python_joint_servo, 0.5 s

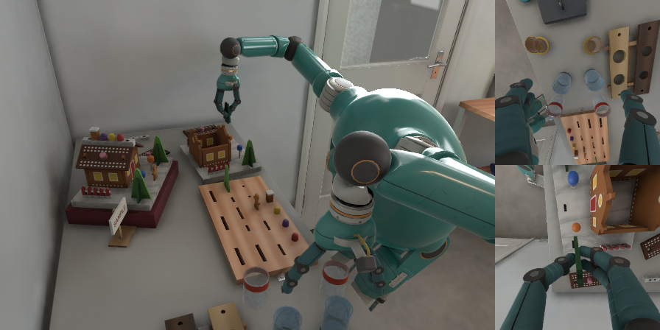R joints 126 106 -87 110 108 -92 15, 446 -398 137, 5 2 -100, 96 28 5, 1, tips 0 -9 145, 12 9 147, -12 9 146. L joints 142 118 -93 104 -73 109 13, 377 492 194, 1 0 -100, 100 -7 1, 126, tips 0 75 145, 12 -74 147, -12 -74 147. Torso joints 378. Base. Camera 593 865 652, -16 -85 -51, -99 17 3
right.servo_j([2.201, 1.845, -1.513, 1.917, 1.879, -1.601, 0.267])
right.gripper.move(0.001)
right.move_thumb(0.000, -0.009, 0.145)
right.move_index(0.012, 0.009, 0.147)
right.move_middle(-0.012, 0.009, 0.146)
left.servo_j([2.476, 2.065, -1.621, 1.822, -1.275, 1.897, 0.229])
left.gripper.move(0.126)
left.move_thumb(0.000, 0.075, 0.145)
left.move_index(0.012, -0.074, 0.147)
left.move_middle(-0.012, -0.074, 0.147)
torso.move(0.378)
base.move(0.000, 0.000, 0.000)

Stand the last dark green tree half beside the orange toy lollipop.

right.servo_j([2.027, 1.876, -1.593, 1.953, 1.789, -1.373, 0.205])
right.gripper.move(0.000)
right.move_thumb(0.000, 0.002, 0.140)
right.move_index(0.012, 0.000, 0.143)
right.move_middle(-0.012, 0.001, 0.143)
